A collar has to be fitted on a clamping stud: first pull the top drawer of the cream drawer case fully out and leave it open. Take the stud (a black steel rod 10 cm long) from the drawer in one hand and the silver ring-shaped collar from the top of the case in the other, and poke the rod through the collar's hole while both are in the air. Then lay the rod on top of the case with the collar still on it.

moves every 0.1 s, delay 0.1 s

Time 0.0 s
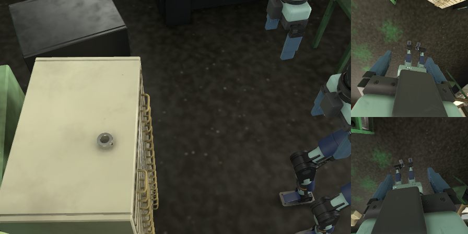C555 R563656415500600500479500598094e623603459 L578656349500600500479500598094e652602337

hold
R499496500 L499496500
R499488500e499489500 L499488500e499489499
R498479499500500501500e499477501 L498479500e499478498
R497471499e498468502 L497472499500500501500e499469496
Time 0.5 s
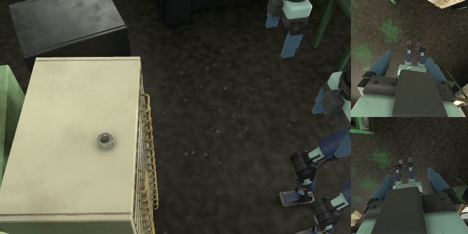C555 R563651415499600500479500598094e623600459 L578652350500600500479500598094e651599337

R497473499e498467502 L496473499e499468496
R499477500e498468503 L499477500e500469495
R503486501500500499500e499472504 L503485501e501472495
R504495501 L504495501500500499500
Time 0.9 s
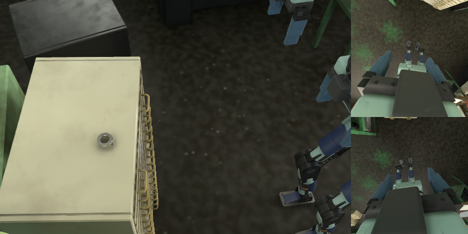C555 R562642415499600500479500598094e622588460 L577643349499600500479500598094e651588335

hold
R502502501 L503502500
hold
L501498500
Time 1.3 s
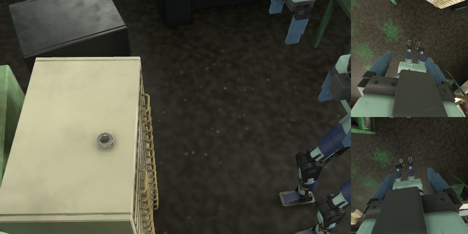C555 R563643415500600500479500598094e622587460 L579643350500600500479500598094e652586335

hold
R495502499500499500460
R492506500501495501460
R485513500502491503460
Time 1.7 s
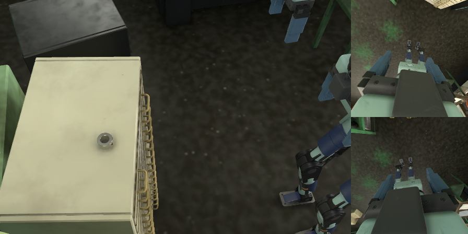C555 R562643415499600500477500597058e622587460 L578643349500600500479500598094e652586335

R474520500503486504462
R465526500504483505500
R461529500505480505500
R461530500505479506500
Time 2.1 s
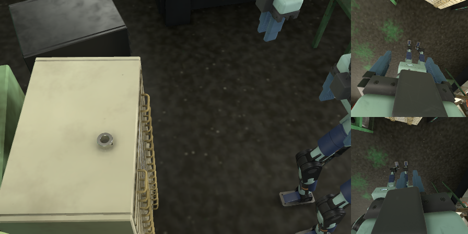C555 R550652415494600504458493591020e615589456 L578643349500600500479500598094e652586335

R461530499505479507500
R460530499504479507500
R459530499504479506500
R459530499505479506500
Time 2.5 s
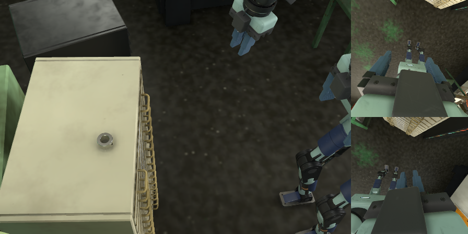C555 R536663415484599507436484575020e606594452 L578643349500600500479500598094e652586335

R460530498505479507500
R461530498505479507500
R461530498504479507500
R460530498504479506500
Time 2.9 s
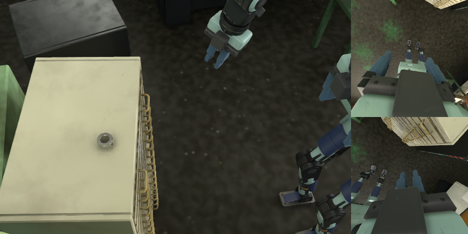C555 R523673414476597508422476557020e599598449 L578643349500600500479500598094e652586335

R459530498504479506500
R459530498505479507500
R459532498505479507500
R459533498504479507500
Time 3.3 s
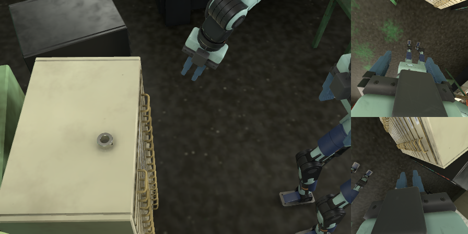C555 R506686413466594506411466530020e588609446 L578643349500600500479500598094e652586335

R458535498504480506500
R459536498504482506500
R461537498503485505500
R467534498502488504500
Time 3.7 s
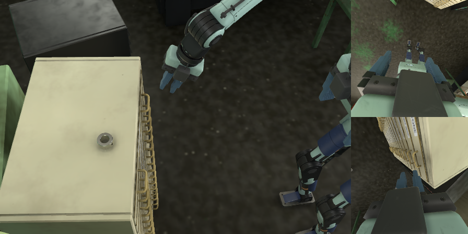C555 R491700412459591501409459506020e579623444 L578643349500600500479500598094e652586335

R475527499501491503500
R483519499501495502500
hold
hold
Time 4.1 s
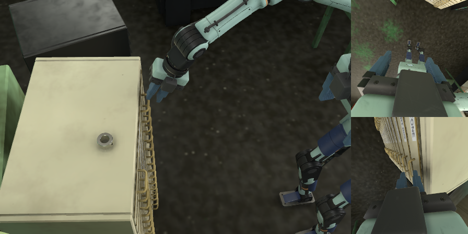C555 R484708412457590499410457498020e574633442 L578643349500600500479500598094e652586335

R499500500500500501500
R500500500
hold
hold
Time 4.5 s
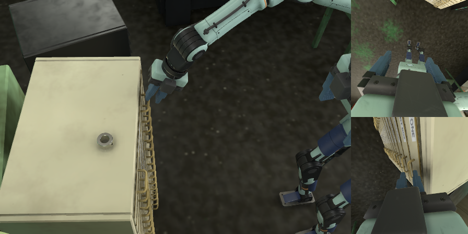C555 R484708412456590499410456498020e574632442 L578643349500600500479500598094e652586335

R498506500
R495512500
R494517501
R493517501
R494515500
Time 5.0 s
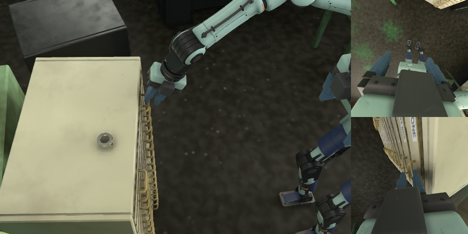C555 R482712412456590499410456498020e573637441 L578643349500600500479500598094e652586335

R494512500
R496507499
hold
R500501500
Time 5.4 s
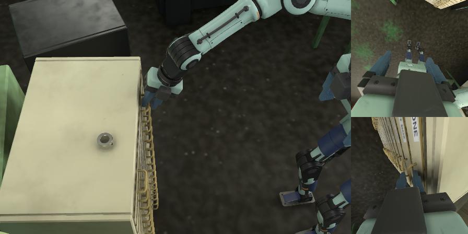C555 R480716412456590499410456498020e572641440 L578643349500600500479500598094e652586335

hold
R500500500500499500480
hold
hold
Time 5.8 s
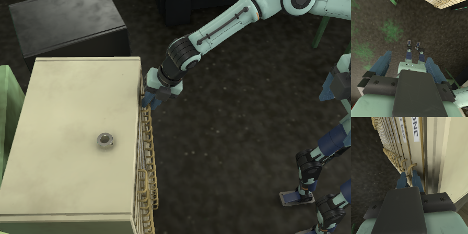C555 R480716412456590499410456497007e572640440 L578643349500600500479500598094e652586335

hold
R504502500
R511501500
R521501500
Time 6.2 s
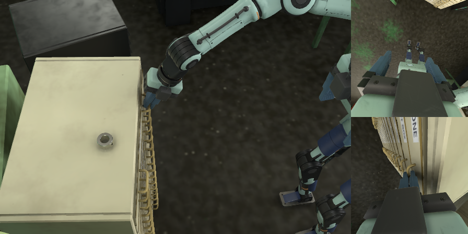C555 R480716412456590499411456495007e572640440 L578643349500600500479500598094e652586335

R531501500
R541501500
R550501501
R555501501
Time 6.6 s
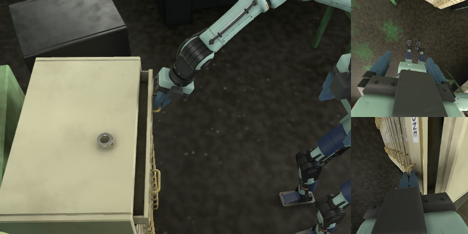C555 R492716413455589499411455495007e577625443 L578643349500600500479500598094e652586335

R558501501e523460500
R558501501
R558501501
R555500501
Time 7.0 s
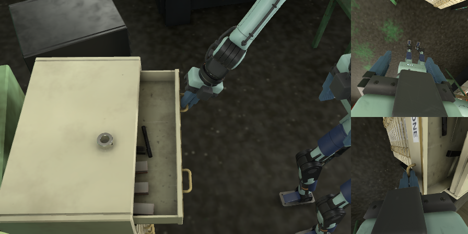C555 R513716413455589499411455495007e587611442 L578643349500600500479500598094e651586335

R551500501
R543500501499503499500
R533500501
R524500501
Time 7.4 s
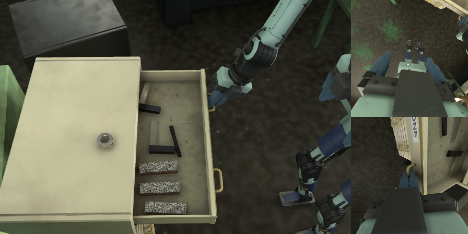C555 R531716413456590499410456495007e595602437 L578643349500600500479500598094e651586335

R516500501
R511500500
R508500500
R506500500
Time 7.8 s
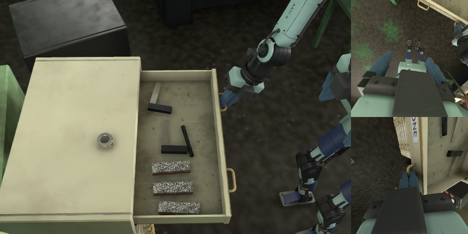C555 R536716413456590499410456495007e597601437 L578643349500600500479500598094e652586335

hold
hold
hold
R501500500500500500500
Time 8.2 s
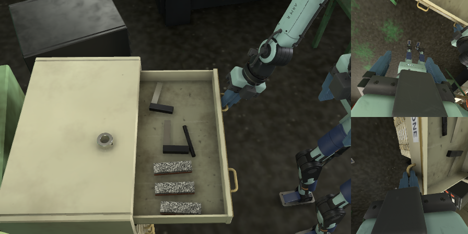C555 R537716413456590499410456495007e597600437 L578643349500600500479500598094e652586335

hold
hold
hold
R500500500500500500500
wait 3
R500500500500500500510
hold
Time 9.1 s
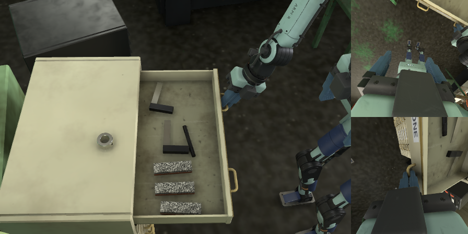C555 R537716413456590498411456495009e597601436 L578643349500600500479500598094e652586335

hold
R503494500499502500500
R510485500499503499500
R514470500498505498500
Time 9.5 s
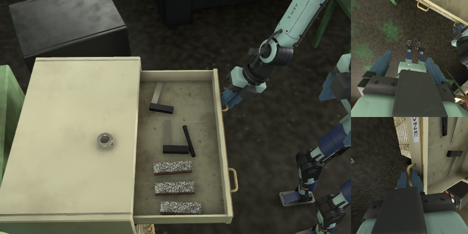C555 R537715414456590499410456496017e599599438 L578643349500600500479500598094e652586335

R516456500497508496540
R509449496495512496540
R499451489492515497531
R482464479490517500500
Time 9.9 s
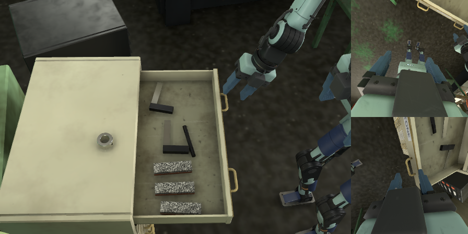C555 R542699413459591499409459509062e607592448 L578643350500600500479500598094e652586335

R466478469490518504500
R455491463490518507500
R450496461490518509500
R449497463490518510500
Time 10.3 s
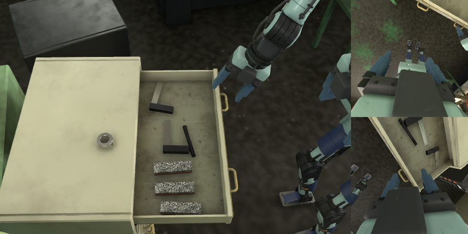C555 R529691402454589497416458534062e602596440 L578643349500600500479500598094e652586335

R449496462490518510500
R449496463489517510500
R449496463488517510500
R450497466488516511500
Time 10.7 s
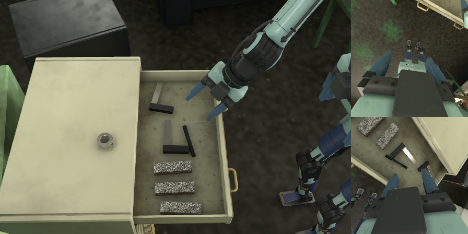C555 R511690388443582497432455558062e595605426 L578643349500600500479500598094e652586335

R450497468487515511500
R452497471486513511500
R453496475485512511500
R457496479485510511500
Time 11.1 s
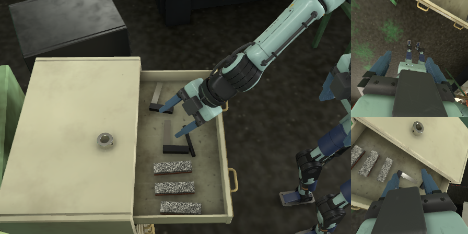C555 R493689376433574496450459576062e589617415 L578643349500600500479500598094e652586335

R460497483485509511500
R462497487485507511500
R464497489485505511500
R466497493485504512500
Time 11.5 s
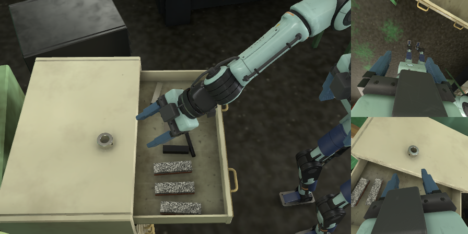C555 R479687369423564491464469588062e585628410 L578643349500600500479500598094e652586335

R469497495485503512500
R470497497484502511500
R471497498484501511500
R472497500484500511500
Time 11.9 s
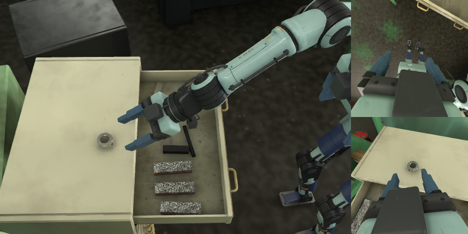C555 R467686367415550483471483594062e582638408 L578643349500600500479500598094e652586335

R474497500485500511500
R478497501487500510500
R484498500490500508500
R490498499494500505500
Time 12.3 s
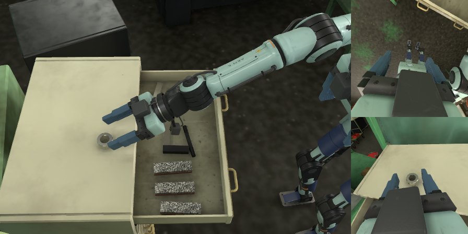C555 R458685368409535475473497596062e580649406 L578643349500600500479500598094e652586335

hold
R498499500
hold
hold
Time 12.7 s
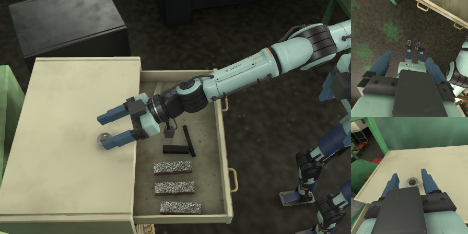C555 R456685367408531474473500596062e579651406 L578643349500600500479500598094e652586335

R499501500
R498506501500500501500
R496511501499499503500
R496515501499499503500
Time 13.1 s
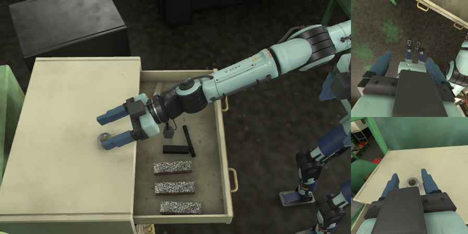C555 R456687368408530474473500596062e579654406 L578643349500600500479500598094e652586335

R496516499499499503500
R497514500499499502500
R498513500499499502500
R499507499
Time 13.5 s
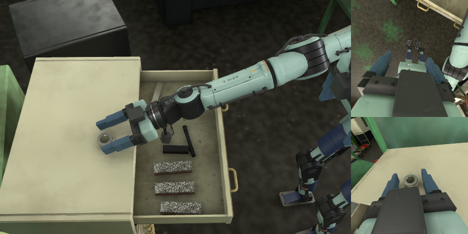C555 R455692368408527472471500596062e579660406 L578643349500600500479500598094e652586335

R500503499500500501500
R500500500
hold
hold
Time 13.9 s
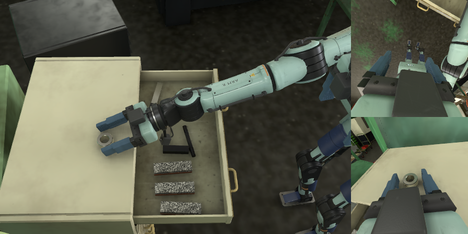C555 R455693367407526472471500596062e579663406 L578643349500600500479500598094e652586335

R500500500500500500460
R500500500500500500460
R500500500500500500460
R500500500500500500490
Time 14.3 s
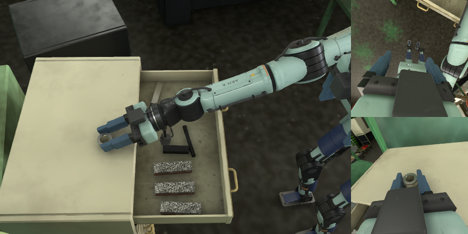C555 R455693367407526472471500596039e579663406 L578643349500600500479500598094e652586335

R500498500500500500490 L500500500500500500464
R503492502501501497490 L496502500502501501500
R508484504502501495500 L492504501504501502500
R512480503504500493500 L489506501506502502500
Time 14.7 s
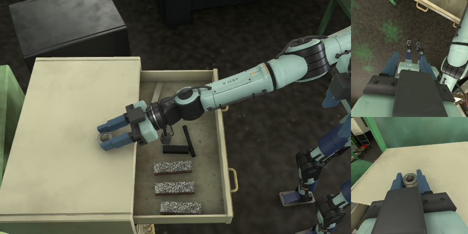C555 R455690368408528473472500596039e580657405 L577644350499600502480498598058e651586335

R514482503505499492500 L487508501507503502500
R513483503506498491500 L486509501508503503500
R512486502508496492500 L484509502509503504500
R510487502510495493500 L483509502510503504500
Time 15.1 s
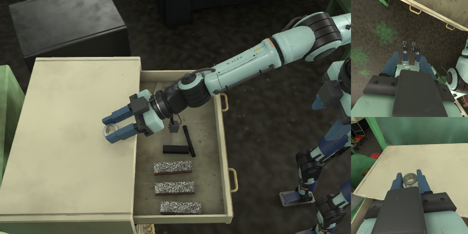C555 R460684370412540474470495595039e579641411 L572647350496599512484487598058e649587334

R509489502511493493500 L481510502511504504500
R509488503512492492500 L478513502512505504500
R511488504514491491500 L475514503513505505500
R512488503516490491500 L474515504514505505500
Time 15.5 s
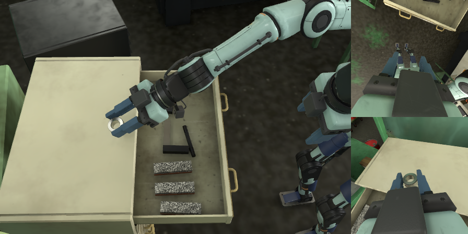C555 R463680371419552474460484590039e576637421 L564651351492596527490472596058e643589333

R514490503516490491500 L474515504515505506500
R516492503516489491500 L474515504515506506500
R519493504516489491500 L474515505515506506500
R523495503515488491500 L474515505515506506500
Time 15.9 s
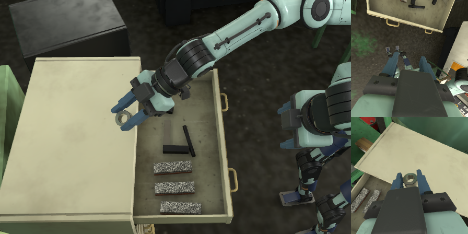C555 R468677372428565475448473581039e576636423 L555656352488589543499456590058e637592331

R527496503515487491500 L474516505515505506500
R531498502514486492500 L474516505515505506500
R535500502514485492500 L474515506515505505500
R539503501512485492500 L474515506515505505500
